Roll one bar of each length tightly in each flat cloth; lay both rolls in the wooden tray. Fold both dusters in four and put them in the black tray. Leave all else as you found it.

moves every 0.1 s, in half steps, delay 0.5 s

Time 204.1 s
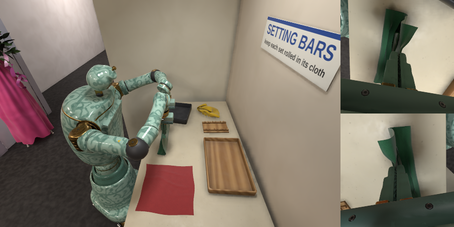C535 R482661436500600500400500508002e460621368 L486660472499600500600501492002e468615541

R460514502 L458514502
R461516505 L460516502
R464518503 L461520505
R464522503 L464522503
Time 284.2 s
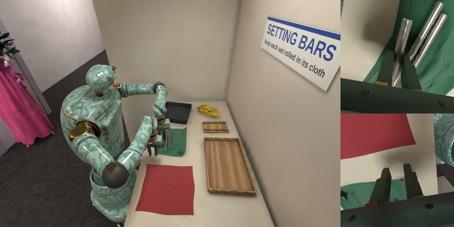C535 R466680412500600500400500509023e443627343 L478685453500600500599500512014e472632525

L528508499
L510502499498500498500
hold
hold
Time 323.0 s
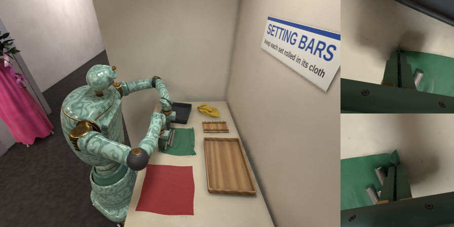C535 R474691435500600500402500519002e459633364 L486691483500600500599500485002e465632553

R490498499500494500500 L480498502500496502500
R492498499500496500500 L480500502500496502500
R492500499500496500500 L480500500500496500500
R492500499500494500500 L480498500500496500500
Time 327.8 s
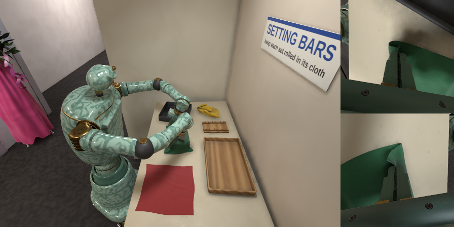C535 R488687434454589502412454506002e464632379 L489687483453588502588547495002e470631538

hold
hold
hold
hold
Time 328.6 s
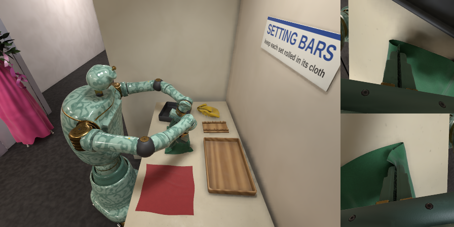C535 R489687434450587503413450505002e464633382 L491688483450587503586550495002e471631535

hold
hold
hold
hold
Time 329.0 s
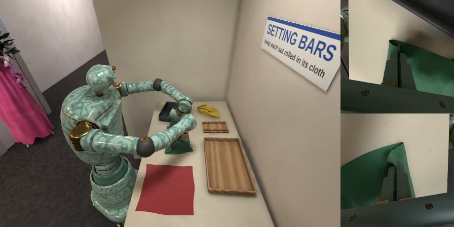C535 R489687434450587503413450505002e464633382 L490688483450587503587550495002e471631535

hold
hold
hold
hold
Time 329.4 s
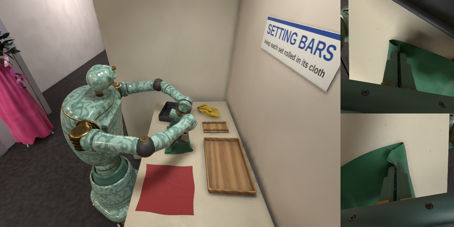C535 R489687434450587503413450505002e464633382 L490688483450587503587550495002e471631535

hold
hold
hold
hold
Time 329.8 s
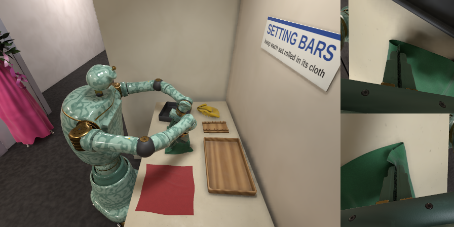C535 R489687434450587503413450505002e464633382 L490688483450587503587550495002e471631535

hold
hold
R496498500500500498510 L498500500500500500510
R496498500500500496500 L496498502500500498500
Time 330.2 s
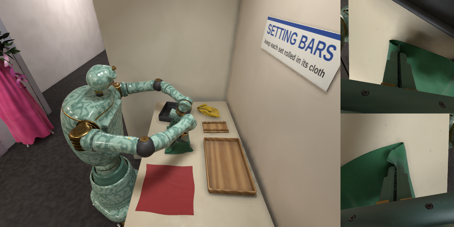C535 R489687434450587503413450505002e464633382 L490688483450587503587550495002e471631535

R496498500498500496500 L496498502498500496500
R496498502498500496506 L496496500499500494506
R496496502500500496500 L498496500501500494500
R496496500500500496506 L498496500500500496506
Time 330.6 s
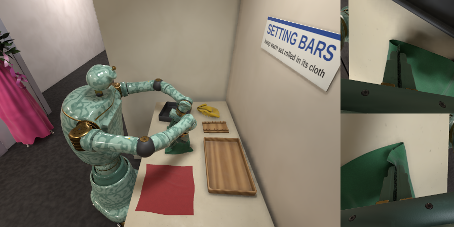C535 R489687434450587503413450505002e464633382 L490688483450587503587550495002e471631535

R496496500501500494500 L496498500500500496500
R496498500 L496498502498500496500
R496498500500500498500
L498498500500500498500
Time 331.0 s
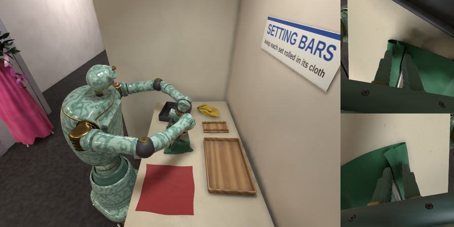C535 R489687434453588502412453506018e464632380 L490687483452588502588548495018e471631537

hold
hold
R502502500499500494500 L502500500501500494500
R504504500497500486500 L504502500499500488500
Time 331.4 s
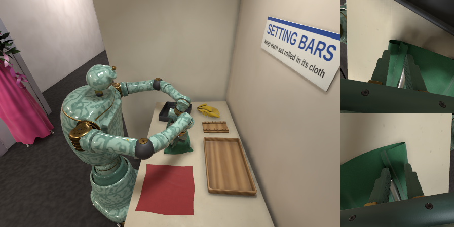C535 R488687434456590503410456505024e464632378 L490687483455589502589545495024e470630538

R504502498497500484500 L506502501499500484500
R504502498499500484500 L506502499499500484500
R506502499499500484500 L508500499497500484500
R506502499499500484500 L508502499497500484500
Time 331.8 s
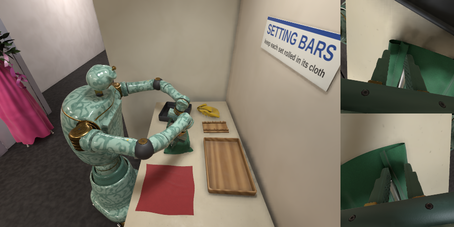C535 R488687434456590503410456505024e464632378 L490687483456590503590544495024e470630539

R506502501499500484500 L506502501499500484500
R506502501499500484500 L506502499499500484500
R508502499497500484500 L510500499499500484500
R512502499497500484500 L512500499499500484500
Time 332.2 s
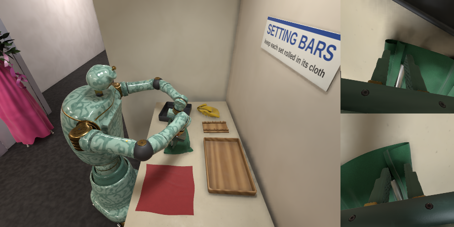C535 R489687434466594502406466506024e463632375 L491688483465594502594535495024e470630541

R514502499499500484500 L512502499497500484500
R514502499499500484500 L512502499497500484500
R514502497497500484500 L514502499499500484500
R514502499499500484500 L514502499499500484500
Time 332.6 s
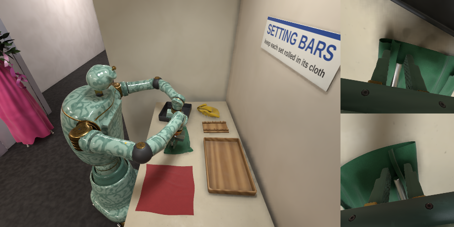C535 R491688433477597501403477506024e462633373 L493688482477597501597523494024e469631544

R516504499499500486500 L518504500499500486500
R520506498499500488500 L520506498499500488500
R528508497 L530510499
R534510497 L534510497
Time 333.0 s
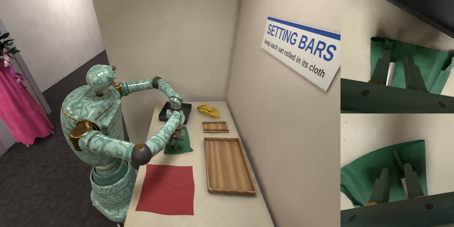C535 R494689433489599501401489506024e461633371 L495689482488599500599512494024e468631546

R524508498 L524506498
hold
hold
hold
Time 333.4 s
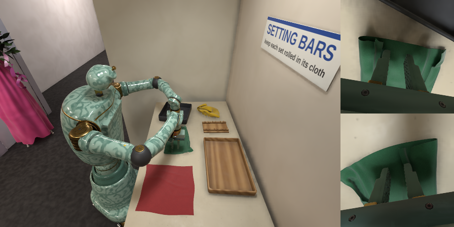C535 R498690433499600500400499506024e461635371 L500690482499600500600501494024e468631546

R502500504 L503502492
R505502509 L503502486
R505502509 L504502482
R505502509 L504502482
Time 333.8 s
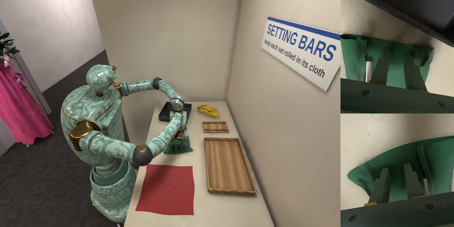C535 R503691433499600500400499506024e462636372 L505691482499600500600501494024e469632544

R507500509 L506502482
R507502511 L506502482
R505502510 L504502482
R505502510 L504502482
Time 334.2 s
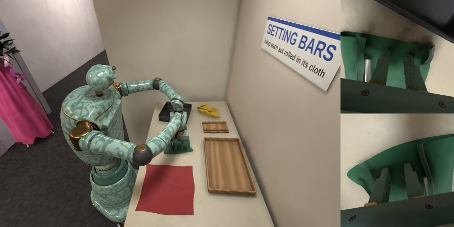C535 R503692434500600500400500506024e462636373 L505692480499600500600501494024e469632543

R507500509 L506500482
R509500509 L507502485
R510500505 L511502489
R512500503 L515502491
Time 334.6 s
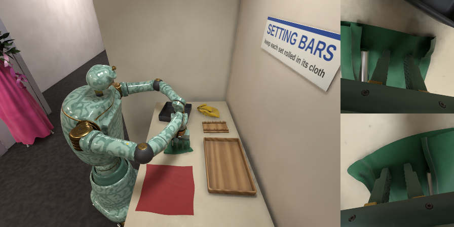C535 R505692436499600500400499506024e463636377 L506692476499600500600501494024e470633538

R514500501 L516500495
R514500501 L516500497
R514500501 L516500499
R514498499 L518500500
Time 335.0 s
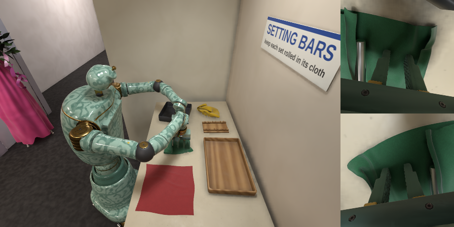C535 R506693438499600500400499506024e464637379 L508693473499600500600501494024e471633535

R514498499 L518500498
R514498499 L518500498
R514500499 L518500500
R514500497 L518500500
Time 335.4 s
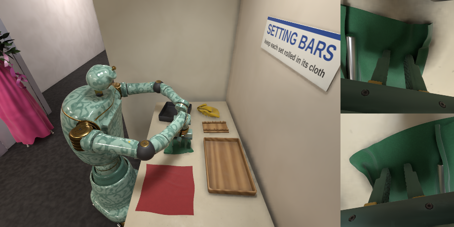C535 R509693438499600500400499506024e464637381 L511693472499600500600501494024e472633532

R514500497 L518500500
R514498499 L518500498
R514498499 L518500500
R514498499 L516502499
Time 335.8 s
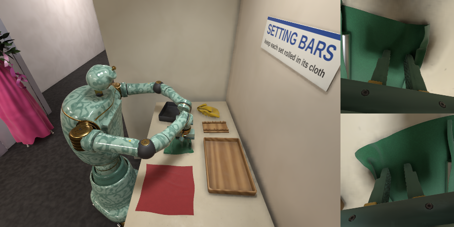C535 R512693438499600500400499506024e465637383 L515693471499600500600501494024e472633529

L510502499
R502500500
hold
hold
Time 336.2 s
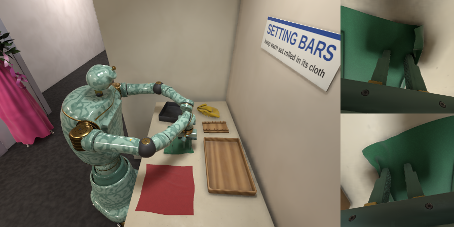C535 R516693438499600500400499506024e465637386 L519693471499600500600501494024e472633525

hold
R502498500 L504498500
R504498500 L506498501
R506498501 L508496499
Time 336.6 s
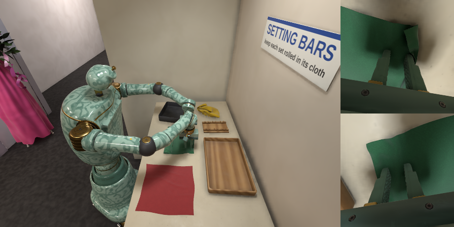C535 R517693438499600500400499506024e465638387 L521693471499600500600501494024e472633524

R506498501 L508496499
R506500499 L508498499
R506500499 L508500499
R506498499 L508498499
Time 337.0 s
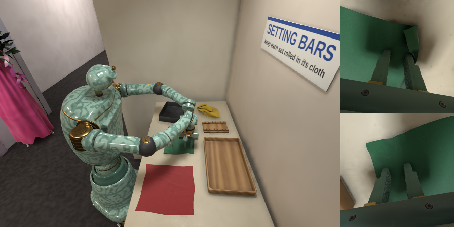C535 R518693438500600500400500506024e465638387 L522693471500600500600500494024e472633524

R506498501 L508498501
R506498501 L508498501
R506500501 L508500499
hold
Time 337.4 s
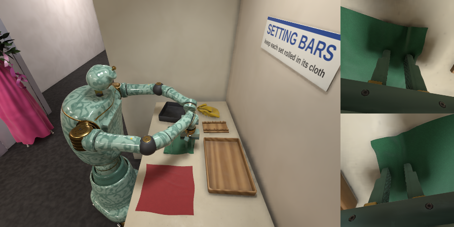C535 R519693438499600500400499506024e465638389 L524692471499600500600501494024e473633522

hold
hold
hold
R500502500 L500502500
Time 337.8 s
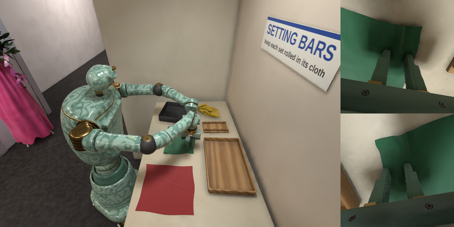C535 R521693438499600500400499506024e466638390 L526692471499600500600501494024e473633520

R500504500 L500504500
R498504500 L498504500
R498506500 L498506500
L500506500500500500497
R498506500500500500495 L498504500500500500494
